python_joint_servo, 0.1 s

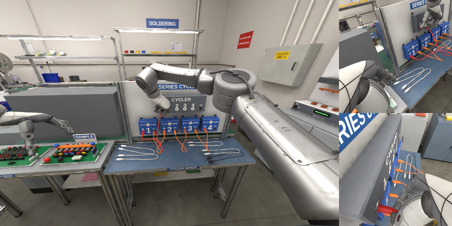R joints 109 25 -86 52 -93 98 -25, 741 3 1051, 44 26 -86, -13 -93 -34, 0, tips 18 42 121, 19 60 123, 7 48 69, -11 46 61. L joints 33 109 -19 118 125 -54 13, 512 401 1060, -12 -32 -94, -94 34 0, 104, tips 9 10 133, 25 -112 135, 6 -113 135, -11 -113 131. Torso joints 609. Base. Camera 143 -4 1340, 90 -7 -44, -8 -100 0
right.servo_j([1.904, 0.441, -1.507, 0.913, -1.628, 1.710, -0.433])
right.gripper.move(0.000)
right.move_thumb(0.018, 0.042, 0.121)
right.move_index(0.019, 0.060, 0.123)
right.move_middle(0.007, 0.048, 0.069)
right.move_ring(-0.011, 0.046, 0.061)
left.servo_j([0.577, 1.897, -0.332, 2.058, 2.173, -0.938, 0.235])
left.gripper.move(0.104)
left.move_thumb(0.009, 0.010, 0.133)
left.move_index(0.025, -0.112, 0.135)
left.move_middle(0.006, -0.113, 0.135)
left.move_ring(-0.011, -0.113, 0.131)
torso.move(0.609)
base.move(0.000, 0.000, 0.000)

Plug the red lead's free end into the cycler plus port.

right.servo_j([1.907, 0.443, -1.505, 0.920, -1.624, 1.718, -0.426])
right.gripper.move(0.006)
right.move_thumb(0.016, 0.032, 0.122)
right.move_index(0.018, 0.069, 0.123)
right.move_middle(0.006, 0.047, 0.079)
right.move_ring(-0.011, 0.044, 0.068)
left.servo_j([0.574, 1.907, -0.333, 2.061, 2.182, -0.931, 0.229])
